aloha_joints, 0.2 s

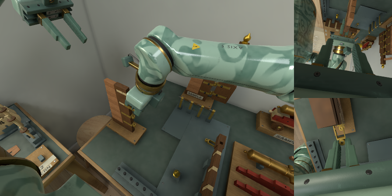R joints 113 -9 -91 89 -109 87 -13, 390 181 176, 2 26 -97, 100 -8 0, 11. L joints 95 82 -47 97 -93 137 71, 386 371 357, -5 -70 -71, 100 -7 0, 40. Torso joints 238. Base. Camera 181 39 485, 62 34 -71, 48 -88 0
[1.655, 1.437, -0.823, 1.686, -1.615, 2.398, 1.235, 0.36, 1.968, -0.160, -1.580, 1.548, -1.894, 1.521, -0.224, 0.10, 0.238, 0.000, 0.000, 0.000]

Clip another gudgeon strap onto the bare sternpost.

[1.654, 1.438, -0.824, 1.685, -1.615, 2.398, 1.232, 0.36, 1.969, -0.183, -1.580, 1.517, -1.891, 1.521, -0.233, 0.00, 0.238, 0.000, 0.000, 0.000]
